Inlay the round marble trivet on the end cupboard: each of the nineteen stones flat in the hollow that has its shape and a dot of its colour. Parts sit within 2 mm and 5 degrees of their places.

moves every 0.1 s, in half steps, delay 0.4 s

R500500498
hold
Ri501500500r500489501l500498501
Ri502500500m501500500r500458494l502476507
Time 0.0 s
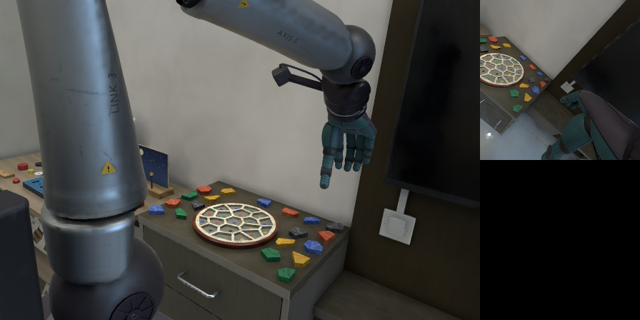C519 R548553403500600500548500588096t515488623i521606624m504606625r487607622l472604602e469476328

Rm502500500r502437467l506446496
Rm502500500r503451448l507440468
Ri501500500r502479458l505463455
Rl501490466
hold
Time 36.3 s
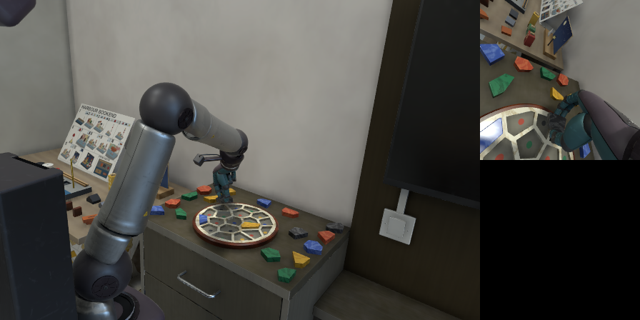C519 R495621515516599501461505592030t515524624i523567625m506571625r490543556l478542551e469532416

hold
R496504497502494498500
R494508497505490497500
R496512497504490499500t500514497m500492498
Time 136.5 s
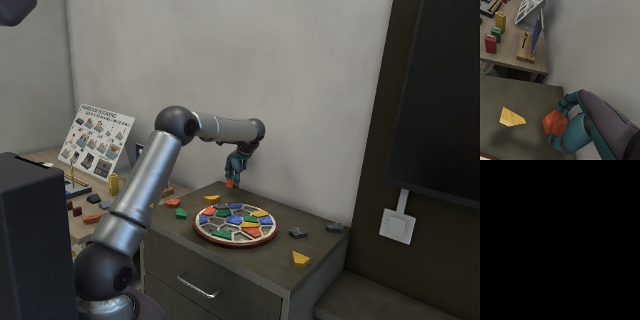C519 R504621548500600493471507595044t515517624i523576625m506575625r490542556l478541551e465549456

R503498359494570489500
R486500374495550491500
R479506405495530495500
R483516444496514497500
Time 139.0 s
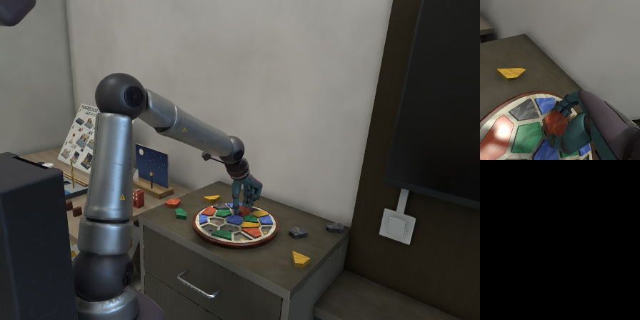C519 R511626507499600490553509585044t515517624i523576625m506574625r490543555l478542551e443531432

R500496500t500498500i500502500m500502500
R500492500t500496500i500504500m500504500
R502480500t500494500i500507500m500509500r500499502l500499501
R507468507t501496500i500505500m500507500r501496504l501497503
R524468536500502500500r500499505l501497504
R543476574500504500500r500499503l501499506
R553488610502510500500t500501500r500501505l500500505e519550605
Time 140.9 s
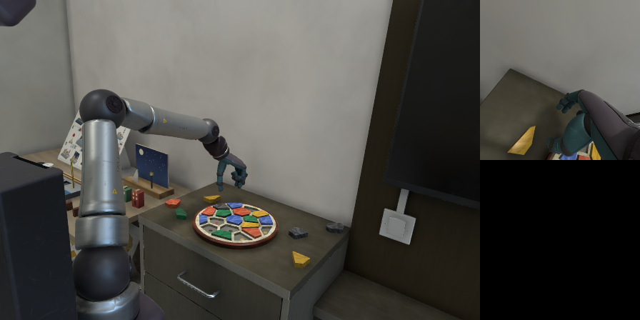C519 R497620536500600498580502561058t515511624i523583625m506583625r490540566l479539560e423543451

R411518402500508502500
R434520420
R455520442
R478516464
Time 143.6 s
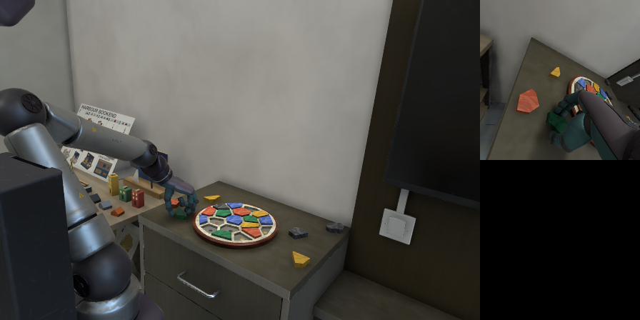C519 R462631505500600500588500548032t515523624i524571625m506570625r490540566l478539560e396540422

Rt501515496i499495498m500493497l501500497
Rr500500497
R500496498t501514496i500494498m499492497r500500497l501500497
R500486498i499494499r500500497
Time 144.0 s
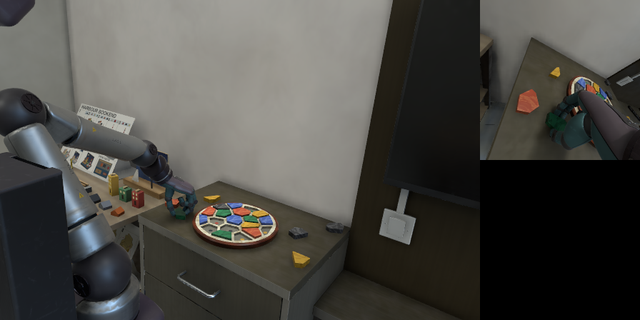C519 R462631505500600500588500548025t515526625i524565625m506567626r490540566l479539560e396540422

R504476501i499494499r500500497l500500498
R519466519500498500500r500500497l500500498
R542462543
R572462571498494500500r500501497l500501498
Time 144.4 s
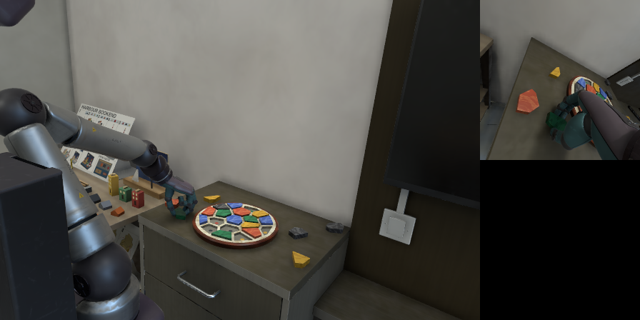C519 R462630505500600500588500548023t516528624i524565625m506566625r490540562l479539556e396540422

R595464589498490500500
R614470596496486501500
R626476596496482501500r499501499l500501499
R635484589496478501500
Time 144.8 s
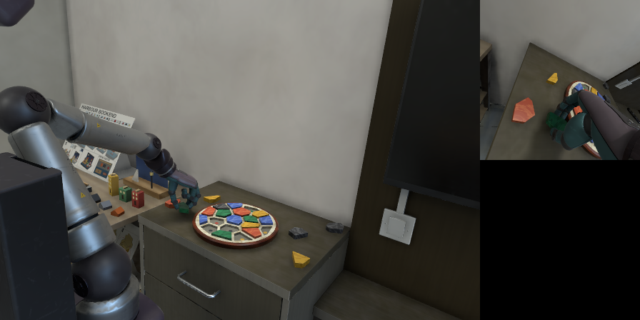C519 R465625509500600500587500549023t516528624i523565625m506566625r490540559l479539554e398539423

R640490584496474501500
R646496571494470501500t500513496r500502499l500501499e622526587
R651498555494464501500e630528574
R653498521491456503500
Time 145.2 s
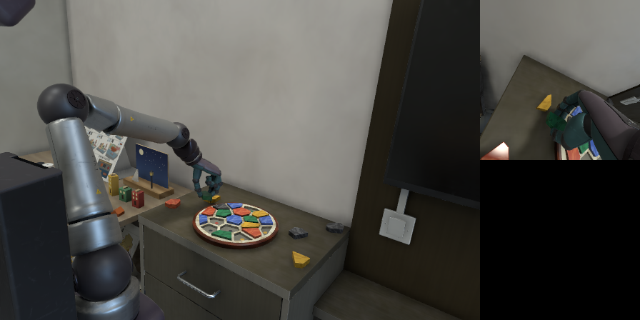C519 R483621525500600496583502556023t516528624i523565625m506566625r490541557l478541552e411539439

R643498483489450504500
R601498429489452504500
R550498393491458505500
R501500385495472503500
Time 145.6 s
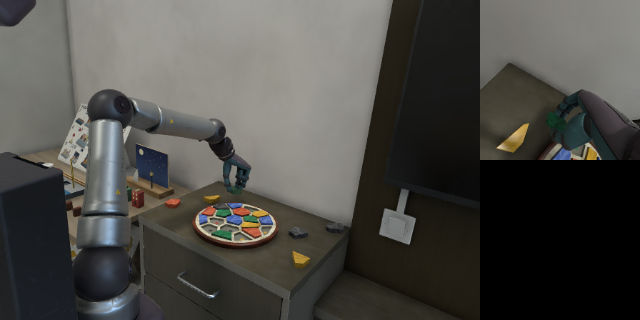C519 R506621536500600492572506569023t515528624i523565625m506566625r490543556l478542551e430543453

R474502398498484502500
R472512435
R483520465
R494518487
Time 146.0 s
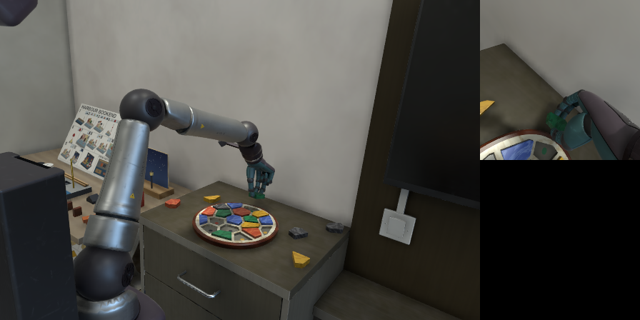C519 R522621526500599485552512584023t515528624i523565625m506566625r490543556l478542551e448541451

R499510496
hold
hold
R498504500501496496500
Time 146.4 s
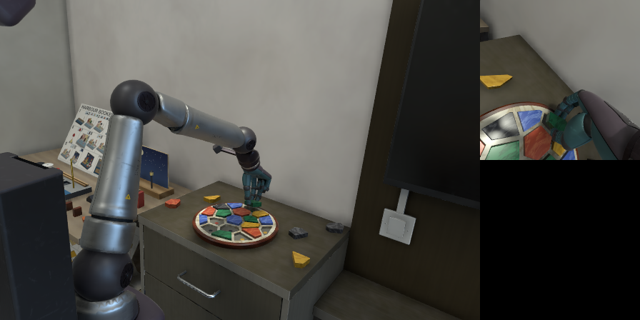C519 R518623515500599485548513587023t515528624i523565625m506566625r490543556l478542551e448535441

R496508499501492492500
R496510499
R496510497503494496500
R498506500
R498502502
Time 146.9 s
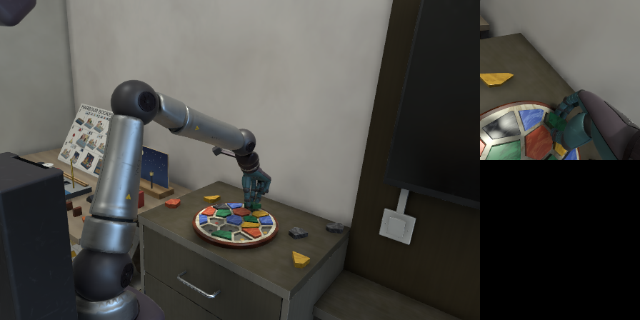C519 R518624515501599485548513587023t515528624i523565625m506566625r490543556l478542551e448535441

R497500506
R497500506
R497500504
hold
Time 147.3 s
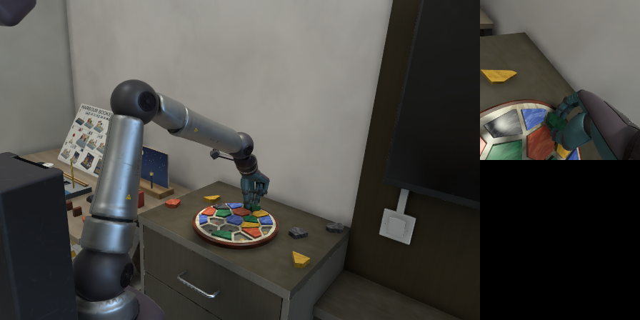C519 R518625515504599486545511589023t515528624i523565625m506566625r490543556l478542551e448535441

hold
Rt501507499i500497500m500496499
R498498500t501500500i500499500m500499500
Rt500498500i500502500m500502500
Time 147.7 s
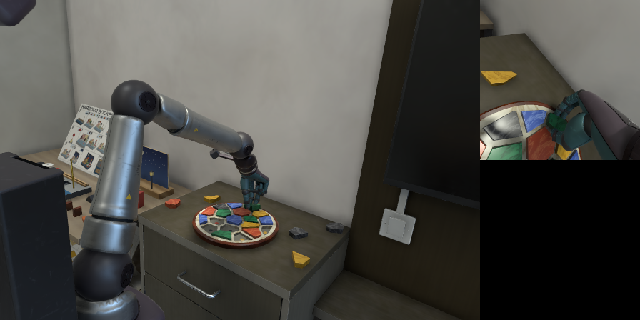C519 R518626516504599486545511589023t514527624i523564625m506566625r490543556l478542551e448535441

R498494500t500496500i500504500m500504500
R500480500t500495500i500508500m500507500r500499502l500499501
R505466509t501496500m500505500r500497503l501497503
R516466541502492500500r500498506l500499504
R523476581502480502500r500499504l501499503
R509488615505460507500l500501504
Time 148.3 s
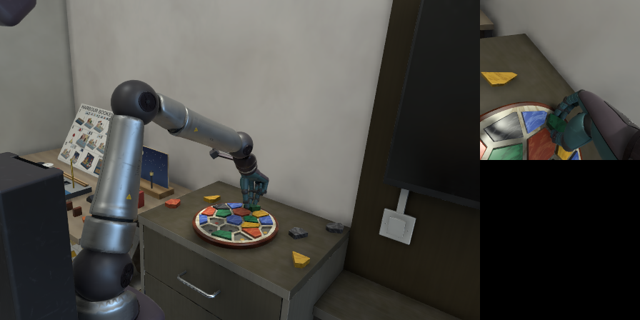C519 R517625517504599486545511589028t514525624i523566625m506568625r490543556l478542551e448535441

R485494627509442510500r500500502l501499504e569550560
R445494613512428512500r500500502l501499504e561538538
R413496585514420512500r500500502
R381500543514418510500r500500502l500500501
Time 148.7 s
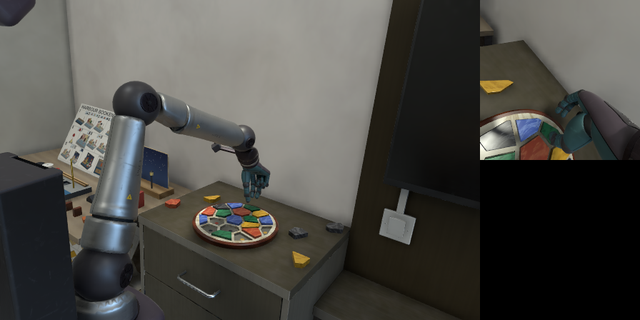C519 R519621522504599487541510590037t515521624i523573625m506573625r490540561l478540555e450537444

R365504506513424508500r500500502
R366510474511438506500r500500502
R382516454510454504500
R415522450506472503500
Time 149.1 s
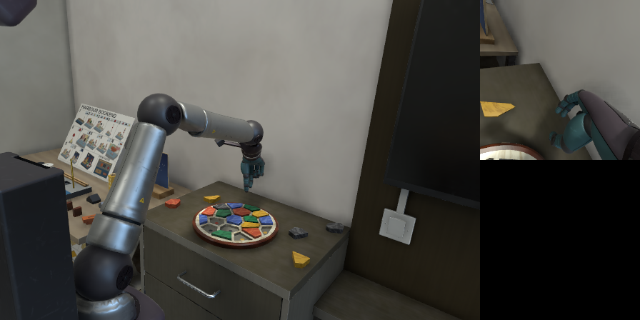C519 R513620541502600492507508599037t515521624i523573625m506573625r490540564l479539559e459543451

R444524456
R470518471
hold
hold
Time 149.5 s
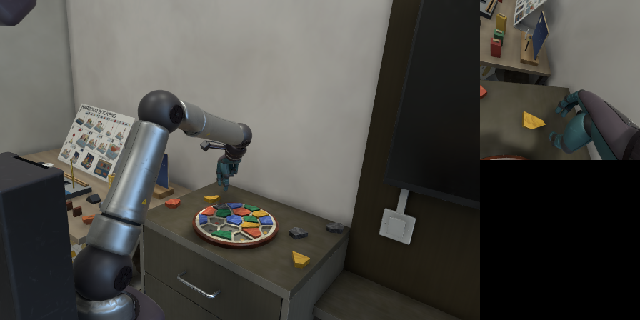C519 R492622541501600499470501595038t515521624i523573625m506573625r490540566l479539560e460540445

hold
hold
R500514498
R501530496
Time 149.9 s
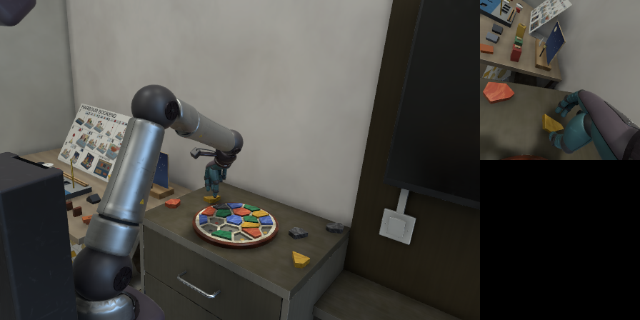C519 R485625536500600500464500593038t515521624i523573625m506573625r490540566l479539560e458537441

R501536496
R501528496
hold
hold
R500500498
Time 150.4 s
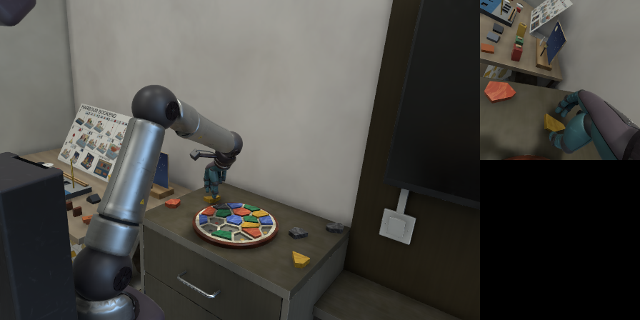C519 R485627535500600500464500593038t515521624i523573625m506573625r490540566l479539560e459537442

hold
hold
Rt500511500i500489500m500489500
Rt500503500i500498500m500498500
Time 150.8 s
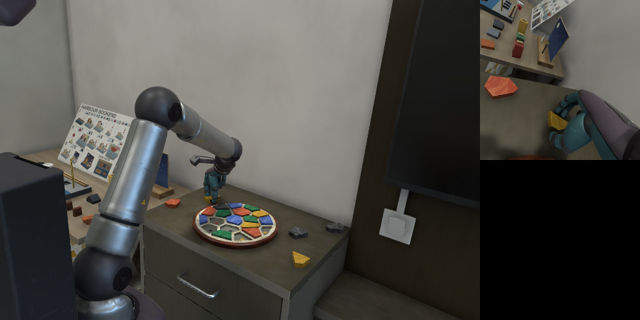C519 R485631535500600500464500593038t515521624i523573625m506573625r490540566l479539560e460538443

Rt500502500i500496500m500497500
Rt500503500i500495500m500495500
Rt500503500i500494500m500495500
Rt500504501i500495500m500495500
Rt501504499i500498499m500498499
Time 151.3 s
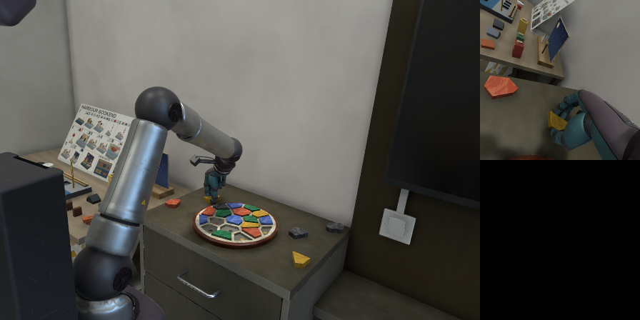C519 R485631535500600500464500593027t515526624i523568626m506568625r490540566l479539560e460538443

Rt501510497i499496498m500496498r500500497l500501498
Rt502515496i499493498m500494497l501500497
Rt501514496i499493498r500500497l501501497
R500492498t501514496i499492498m500493497r500500497l501501498
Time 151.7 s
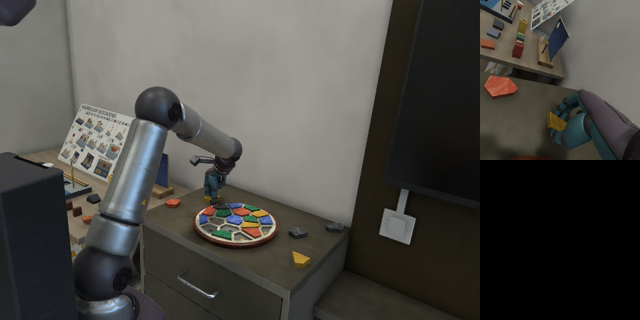C519 R485631535500600500464500593023t515526625i524564626m506565626r490540566l479539560e460538443

R500480498r500500497l501500498
R511466508500502500500r500500497l500500498
R532456528500508500500
R562454541500524502500r500501497l500500498e501516529
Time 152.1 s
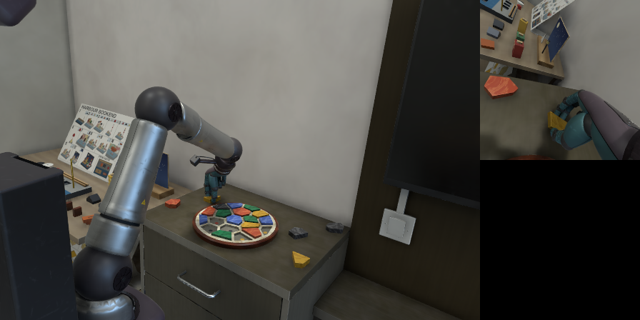C519 R485631535500600500464500593021t515528624i524564626m506564625r490540563l479540556e460538443

R594456546499548504500
R608464532499568504500r500501498l500501498
R611476514499582504500
R605488493499588504500t501514496r499501498
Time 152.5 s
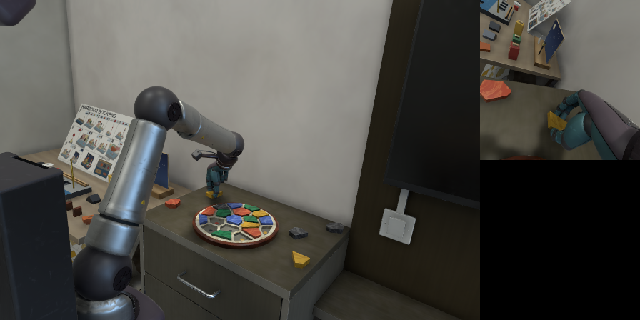C519 R487626538500600500466500594021t515528624i524564626m506564625r490540560l479540554e460538443

R597494479499590506500
R589496466497590506500r500501499l500501499
R580498456495590505500
R572498445493590505500
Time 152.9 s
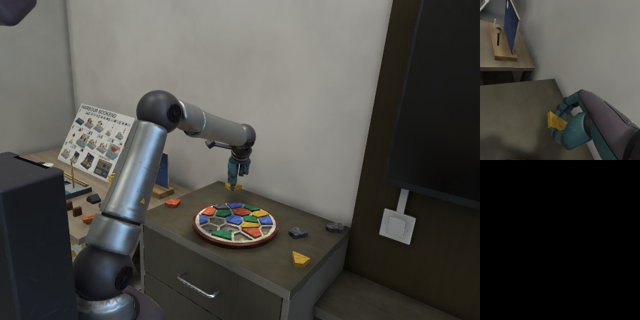C519 R504621543497600499502501600021t515528624i524564626m506564625r490541557l478541552e459541448

R567498436493592503500e440518535
R561498427493592503500e437522538
R554498420491592503500
R545498410491590505500
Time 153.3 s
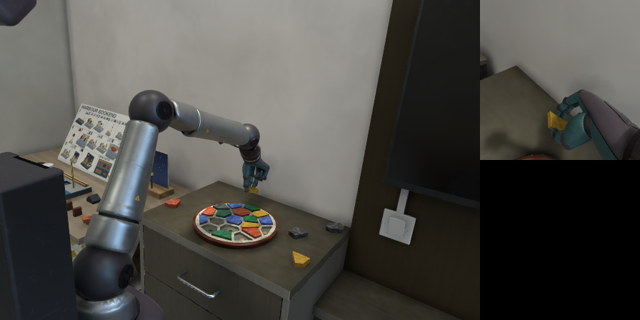C519 R518621538493600500550504586021t515528624i524564626m506564625r490542556l478542551e454541450

R541498399489590504500
R533498388489590506500
R524500376487592506500
R512500364487588506500
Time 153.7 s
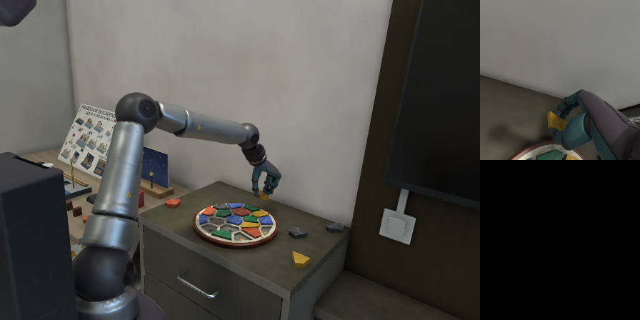C519 R528621527490600500586509551021t515528624i524564626m506564625r490542556l478542551e445544456

R498500354487584506500e463520518
R483502355487570504500e461508506
R468502371489550504500e457496491
R467508405493530503500
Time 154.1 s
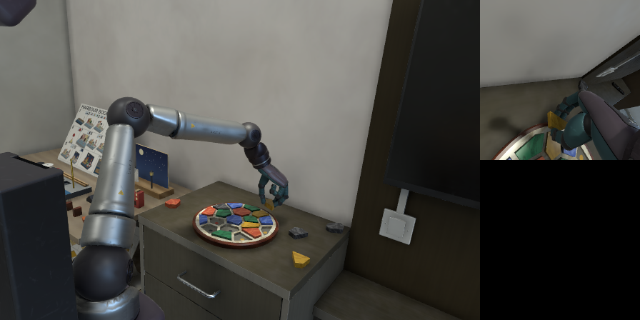C519 R533620509487599501599513502021t515528624i524564626m506564625r490542556l478542551e438548460

R477516443
R488520472
R496516489
R499508496
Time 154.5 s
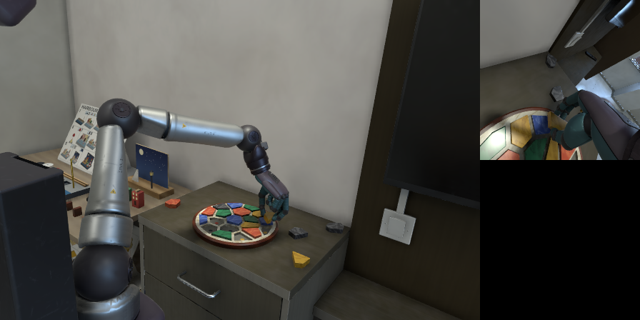C519 R530620488485599500593514465021t515528624i524564626m506564625r490542556l478542551e432549462

hold
hold
hold
R502504498498500500500
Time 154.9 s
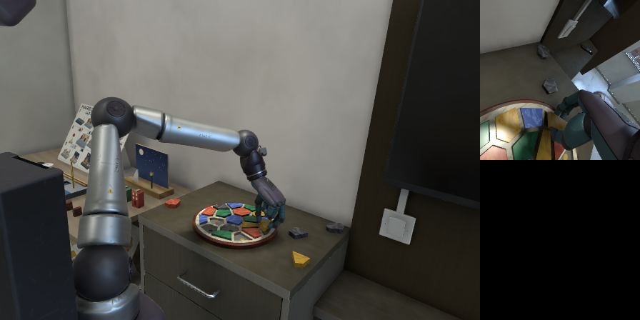C519 R528623483484599500591514461021t515528624i524564626m506564625r490542556l478542551e429548460

R504510501498502500500
R504512501
R502510500
R504506499
R506504501
R508502501
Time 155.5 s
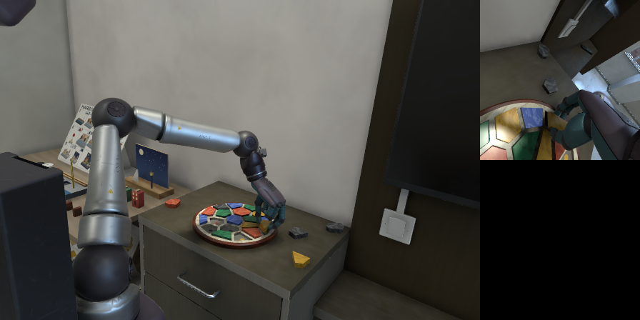C519 R528624483484599499591514461021t515528624i524564626m506564625r490542556l478542551e429549461

R508500503
hold
hold
hold
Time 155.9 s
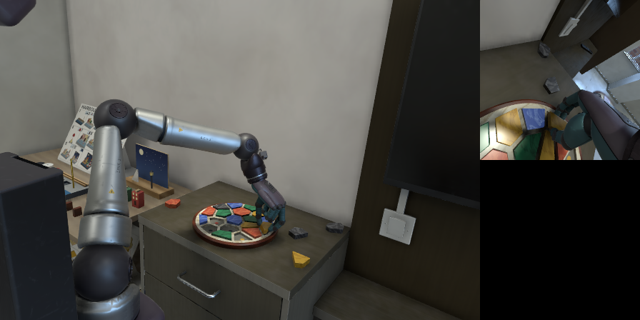C519 R529626483484599499591514460021t515528624i524564626m506564625r490542556l478542551e430550462

Rt501511498i500494499m500495499
R500498498t500504499i500498499m500498499
R500496498t500499500i500501500m500501500
R500492500t500497500i499503500m500503500
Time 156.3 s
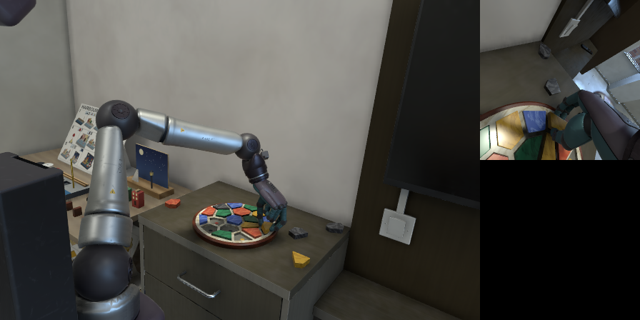C519 R530626484484599499591514460021t515528624i523564626m506564625r490542556l478542551e431550463

R504478499t500495500i500505500m500505500
R514466500502496498500t500484500i500518500m500517500r500500503l501498502
R552466506503484496500t500474500i500527500m500525500r500499504l500499502
R593474515505472493500m500522500r500498507l500498505
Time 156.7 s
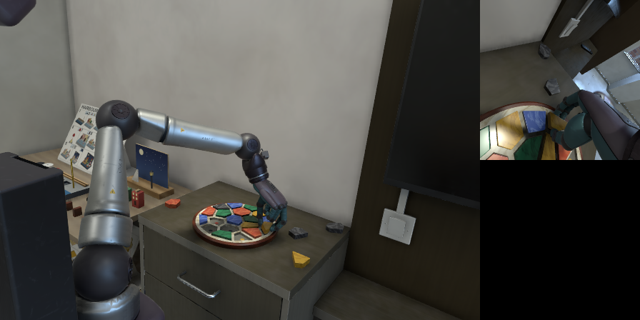C519 R530625484484599499591514460024t515526624i524565626m507566625r490542556l478542551e431550463

R632486522506460489500i500512499
R654494527506452487500r500499504
R662498529507448485500i500501500l501500502
R663500529507448485500r500500502
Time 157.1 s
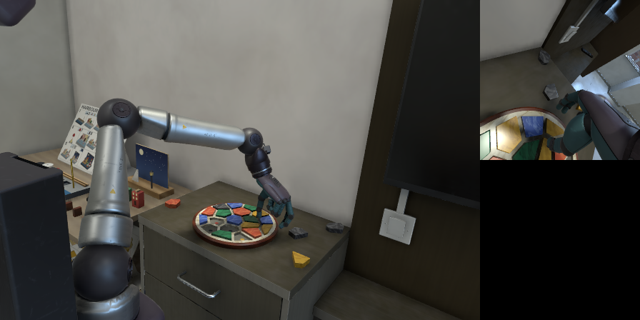C519 R534621485486599499593513465067t514506625i524588626m507587626r490541559l478541553e432549462

R654504525507452485500l500500502
R636510522504458487500l500500502e615534493
R599522514504470488500
R563530510501480492500
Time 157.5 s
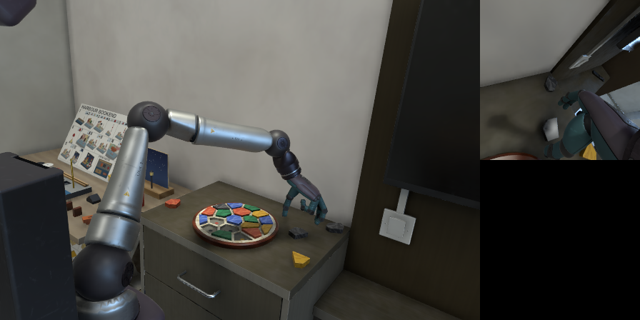C519 R558620490492600499599508490081t515498624i524595626m507594626r490540564l479539557e449550462

R532526505
hold
hold
hold
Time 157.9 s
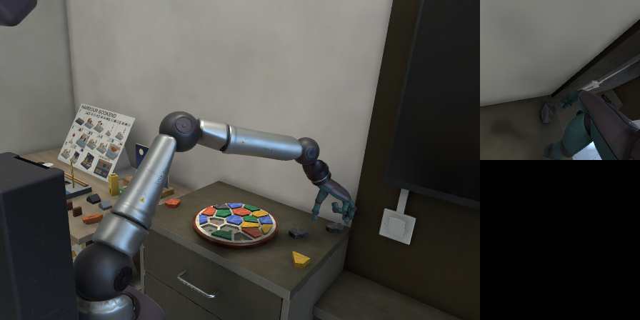C519 R579622494498600499599502512081t515498624i524595626m507594626r490540566l479539559e468554461

hold
hold
hold
hold
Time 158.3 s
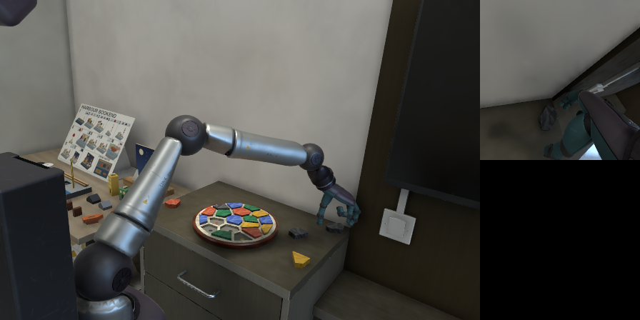C519 R582625494500600499599500515081t515498624i524595626m507594626r490540566l479539559e472556461

R498498500
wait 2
R496514497
R496528497
R496534497
R498526500
R496514499502500500500
R494506499
